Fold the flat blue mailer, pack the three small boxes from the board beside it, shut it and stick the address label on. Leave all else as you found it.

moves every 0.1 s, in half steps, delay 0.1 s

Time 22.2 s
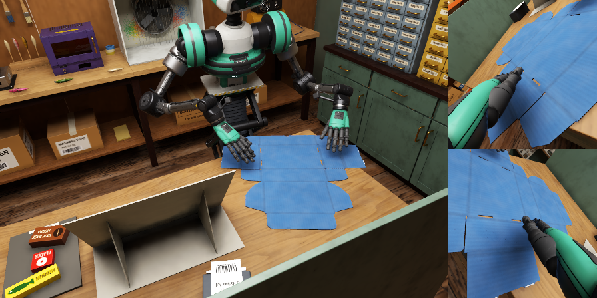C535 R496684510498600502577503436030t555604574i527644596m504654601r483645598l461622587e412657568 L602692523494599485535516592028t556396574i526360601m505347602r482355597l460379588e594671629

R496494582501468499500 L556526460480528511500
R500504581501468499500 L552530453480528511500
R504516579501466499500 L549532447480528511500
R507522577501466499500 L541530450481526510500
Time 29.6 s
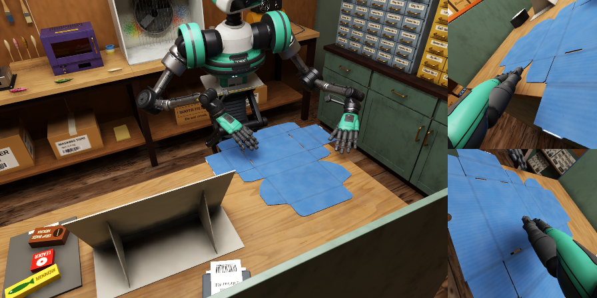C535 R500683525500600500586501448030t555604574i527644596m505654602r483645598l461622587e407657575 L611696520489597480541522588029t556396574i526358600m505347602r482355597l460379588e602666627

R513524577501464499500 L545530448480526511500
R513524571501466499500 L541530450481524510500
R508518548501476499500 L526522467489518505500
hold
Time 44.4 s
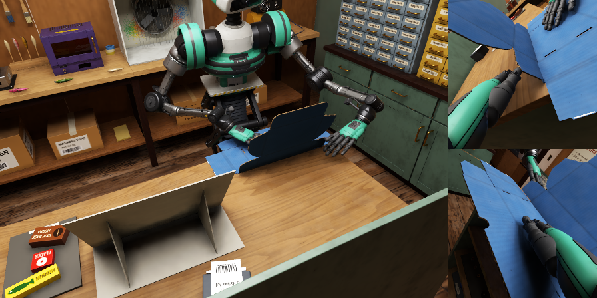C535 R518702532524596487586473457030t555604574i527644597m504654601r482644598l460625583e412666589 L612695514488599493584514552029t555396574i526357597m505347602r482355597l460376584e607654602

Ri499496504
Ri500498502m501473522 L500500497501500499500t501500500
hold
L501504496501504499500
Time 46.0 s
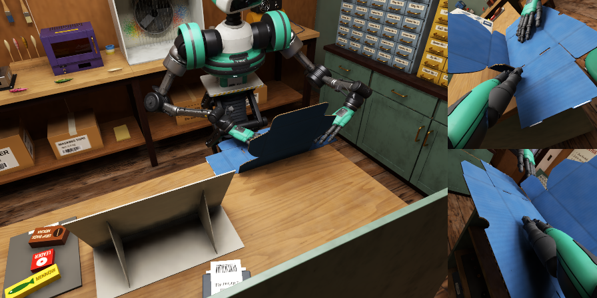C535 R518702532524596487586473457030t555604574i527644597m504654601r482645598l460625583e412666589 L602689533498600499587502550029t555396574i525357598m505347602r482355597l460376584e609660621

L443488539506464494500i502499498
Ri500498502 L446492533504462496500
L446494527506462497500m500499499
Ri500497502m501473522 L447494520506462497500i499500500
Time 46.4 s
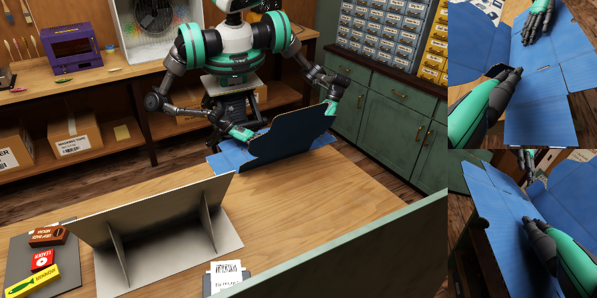C535 R518702532524596487586473457030t555604574i527644597m504654601r482645597l460625583e412666589 L590687542503600502571496571029t556396574i528357596m504347603r482355597l460376584e607663634

L447496512504462499500i499500501m501499498
L448498506503460500500m502498498
Ri500499502r501498503 L446498502504460499500m502498498
Ri500499501 L446498499503462497500m502499498
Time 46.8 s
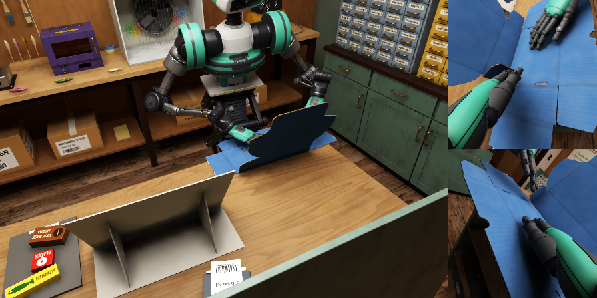C535 R518702532524596487586473457030t555604574i527643596m504654601r483645597l460625583e412666589 L578685546503600507544492589030t556396574i527356597m504346602r482355597l460376584e601667638

Ri499499502 L446500493501462499500m501499498
Ri499497504r500499502 L446504488500462500500m501498497
R493532504i499498503m501472523r500498503 L447506482500460500500m501499499
Ri500497504r501496504 L448506478500460500500m501500500
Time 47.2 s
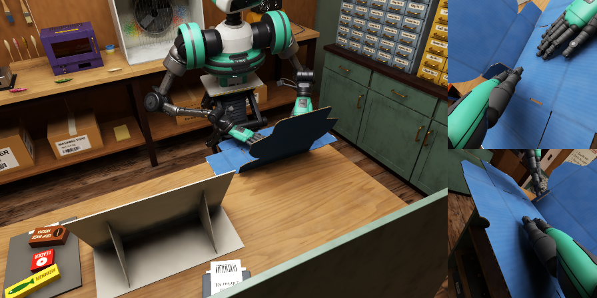C535 R518702532524596487586473457031t555604574i527644596m504654601r482646597l460625583e412666589 L568685545502600509521491597030t556396574i527356597m504346601r482355597l460376584e595671636

Rr501494506 L451508472501462501500m501501501
Rm501471523r501496504 L457510470501464501500
Ri500497503r500499502 L472506477500478500500
Ri500497503
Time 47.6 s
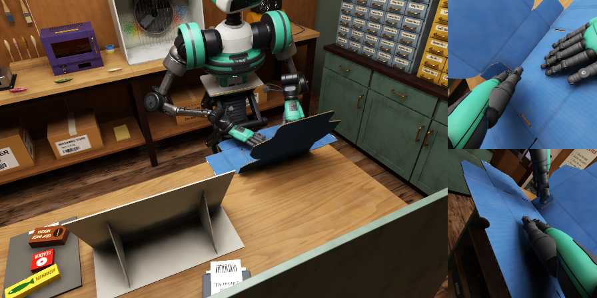C535 R518702532524596487586473457030t555604574i527644597m504654601r483645598l460625583e412666589 L558687540499600509492491599030t556396574i527356597m505346601r482355597l460376584e585675629

Rr500499501 L500502497500500500500
Ri500497503
Lm499500501
hold
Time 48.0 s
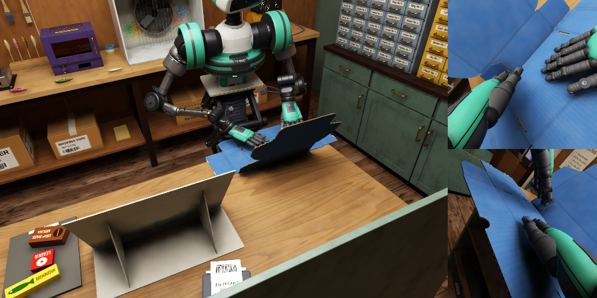C535 R518702532524596487586473457030t555604574i527643597m504654601r482645597l460625583e412666589 L556687539499600508489492599030t556396574i527356597m505346601r482355597l460376584e584676628

Rr500498502 Lm499501501
Lm499503502
hold
Lm500499499
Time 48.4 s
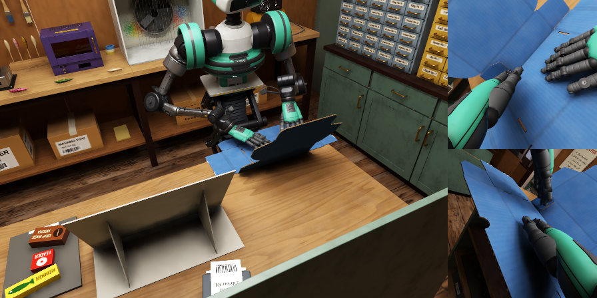C535 R518702532524596487586473457030t555604574i527643597m504654601r482645597l460625583e412666589 L556687539499600508489492599029t556396574i527356597m504348603r482355597l460376584e584676628

L501502496m500498498
Rm502472522 L503504494
Lm500499498
Rr501498502
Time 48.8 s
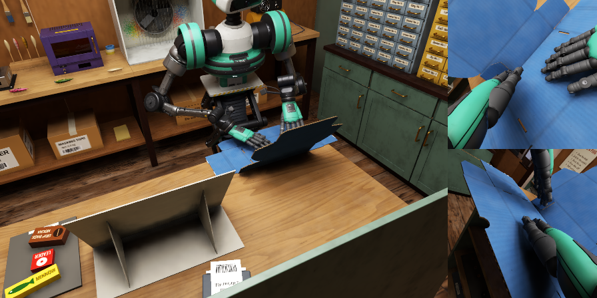C535 R518702532524596487586473457030t555604574i527643597m504654601r482645597l460625583e412666589 L556687538499600509489491599030t556396574i527356597m504347602r482355597l460376584e584676628

Lm500499499
Lm500500501
L510500504500508500500
Rr500498503 L528496517500522500500m500499499
L542494526501532501500
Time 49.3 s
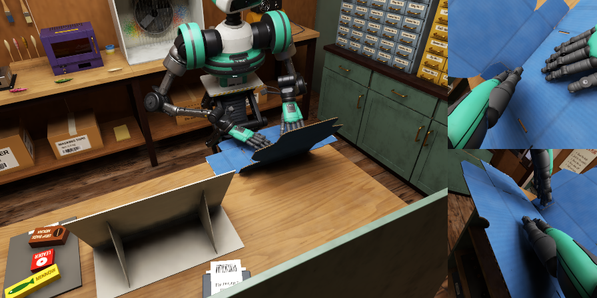C535 R518702532524596487586473457030t555604574i527643597m505654601r483645597l460625583e412666589 L558687539500600508493492599030t556396574i527356597m504347602r482355597l460376584e587675630

Rm501472522 L546492525501536501500
Rr500498502 L550494524500538500500
Ri500498503r500499501 L556498524497538500500
Rr500498501 L563500525494534503500m500501501e537474553
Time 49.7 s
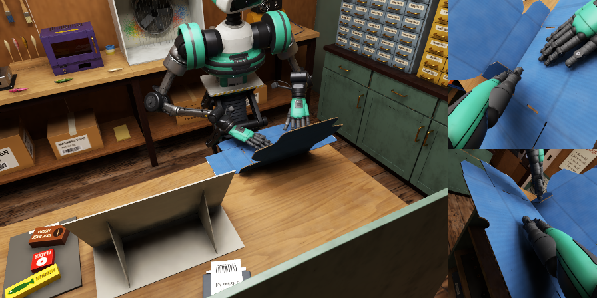C535 R518702532524596487586473457030t555604574i527643597m504654601r483645598l460625583e412666589 L568686545502600508520492598030t556396574i527356597m504346601r482355597l460376584e597670639

Rr500498502 L567504527491532503500e529474561
Ri500499502 L565498524489528505500
Rr500497503 L555486519484524507500
Ri500497503r500498503 L541464508481516510500
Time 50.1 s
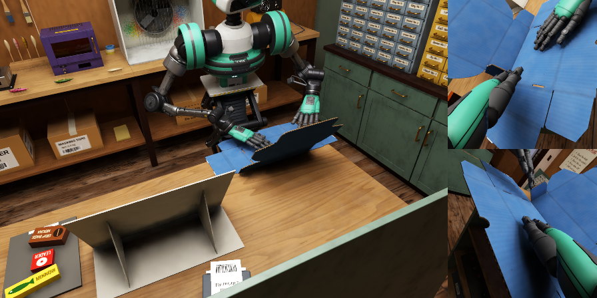C535 R518702532524596487586473457030t555604574i527644597m504654601r483645597l460625583e412666589 L579685550500600501539499592030t556396574i527356597m504347602r482355597l460376584e601665648

L524440491481510510500
Ri500498502 L512442483487506507500
Rr500499501 L504468487
Ri500499501r500497502
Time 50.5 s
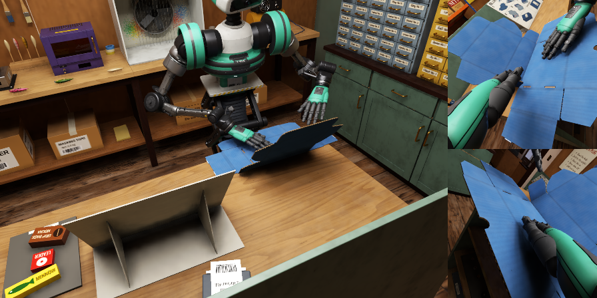C535 R518702532524596487586472457030t555604574i527643598m504654602r482645598l460625583e412666589 L585674549494599488547514587030t556396574i527356597m504347602r482355597l460376584e603663651

hold
Ri500499500r500498501 L500502497500500500500
Ri500499500 L500502497
Ri501499499
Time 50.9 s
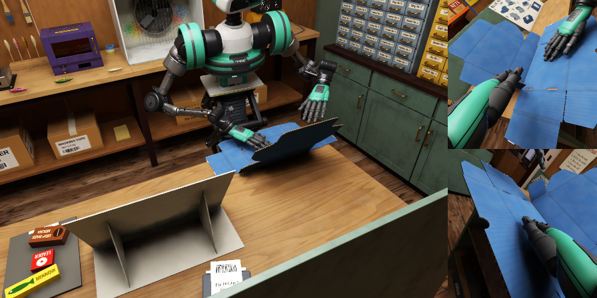C535 R518702532524596487586472457030t555604574i527643598m504654602r482644597l460625583e412666589 L585674549494599488547514587030t556396574i527356597m504347602r482355597l460376584e603663650

R491512506i501500498r499500501 L510502502499506501500
R494476506i501501497 L527502505496514504500
R490444504511498520500i501502496r500500501 L541500508494522506500
R479426501512492521500i500503496m501476516r501500500 L545498509493524507500
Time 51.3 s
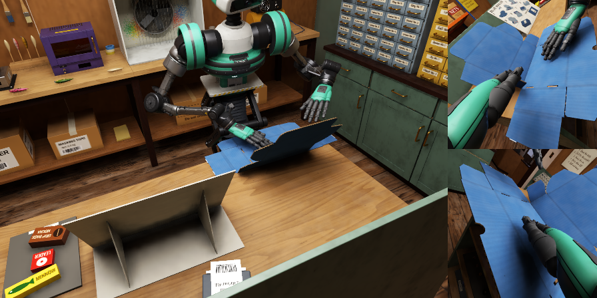C535 R517697532521597489587477457024t555604574i527642599m505643612r482644598l460625583e412666588 L588674550491599486553516583030t556396574i527356597m504347602r482355597l460376584e604663652

R472416497514488523500m500491505 L535498508493520504500
R469410494512486521500m499515490r500501499
R470410495511486520500m499525482 L503500500
R470412495512486519500m499521483
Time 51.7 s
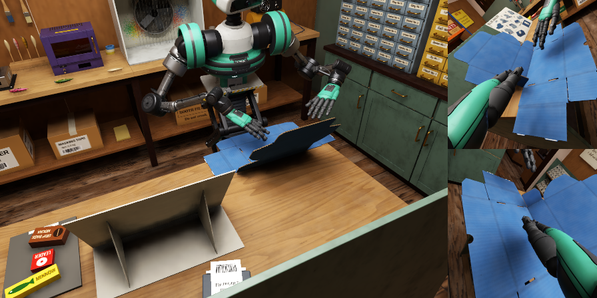C535 R511681532507600497592492462021t555604574i527642599m505637617r482645598l460625583e412662576 L594674551487598483561521576030t556396574i527356597m504347602r482355597l460376584e605662652

R476430495510490516500m500510491
R487462498506494509500m500504495
hold
hold
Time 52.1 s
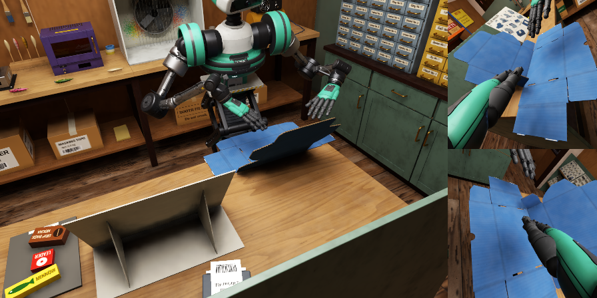C535 R507669532499600503595502468029t555604574i527642599m505653603r482645597l460625583e415658565 L594674551487598484561521576030t556396574i527356597m504347602r482355597l460376584e605661652

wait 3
L500498503
hold
hold
L499500501
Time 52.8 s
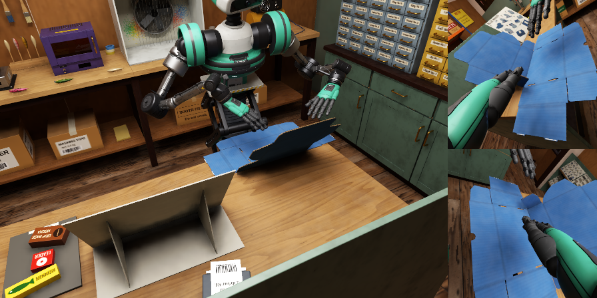C535 R507669532499600503595502468029t555604574i527642599m505653602r482645597l460625583e415658565 L594673551487598484561521576030t556396574i527356597m504347602r482355597l460376584e605661652

hold
B499500500
B491498503
R500500500 L500500500 B477495507
B462492512
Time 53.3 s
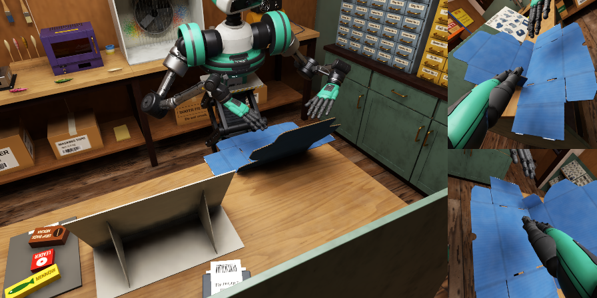C535 R507670534498600504595503469029t555604574i527642599m505653602r482645597l460625583e413658568 L593674554487598484560520577030t556396574i527356597m504347602r482355597l460376584e603661657

B451489515
B446488517
B447488517
B455490515
